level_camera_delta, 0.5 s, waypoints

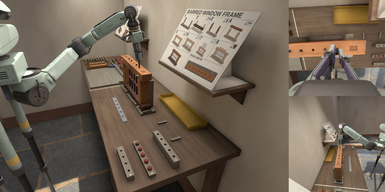R -29 285 1027, 16 98 6, 33 0 -94, 9. Base. Camera 622, 0 48 88, 100 0 0

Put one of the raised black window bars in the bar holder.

R495322485513500462491
